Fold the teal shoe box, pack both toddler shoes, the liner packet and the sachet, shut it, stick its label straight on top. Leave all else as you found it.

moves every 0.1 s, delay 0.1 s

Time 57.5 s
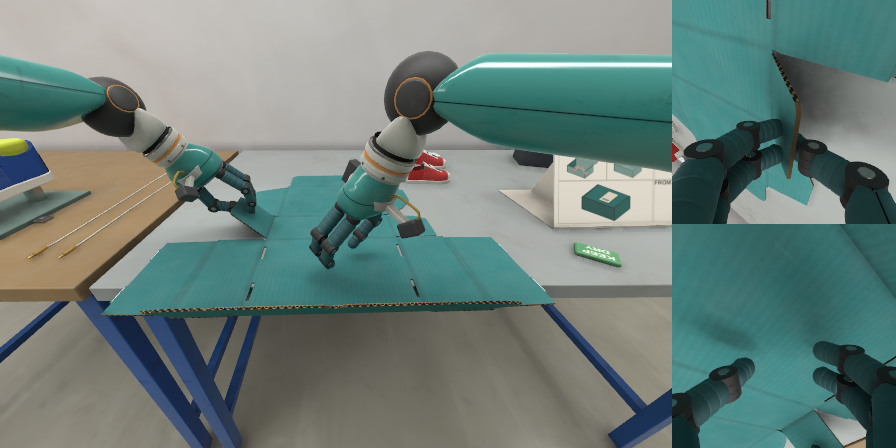C531 R507555331467592520432491428046t500468645i512531647m488531647e588501277 L461555361548580535415552497000t500508644i512492646m488493646e405487274 E500532

R501506507508486501500
R500508505505492501500
R500510502
R500512500500500500500 L500500500
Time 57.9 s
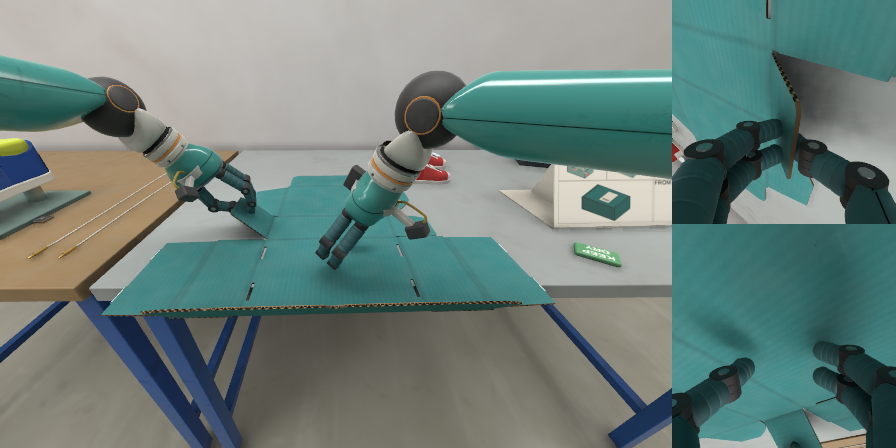C531 R507557334462590523446499416046t500468645i512531647m488531647e589501276 L461555361548580535415552497000t500508644i512492646m488493646e405487274 E500532

R500512500
R501512500
hold
hold
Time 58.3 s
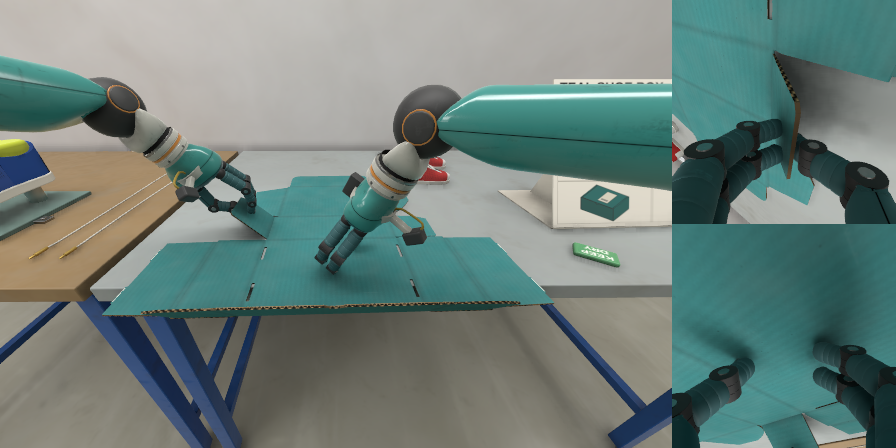C531 R507559335461589523447498415046t500468645i512530645m488531647e589502276 L461555361548580535415552497000t500508644i512492646m488493646e405487274 E500532

Ri500502503
hold
R502511501i500503504 L503499500499501503500
R502512501 L509496500498501509500
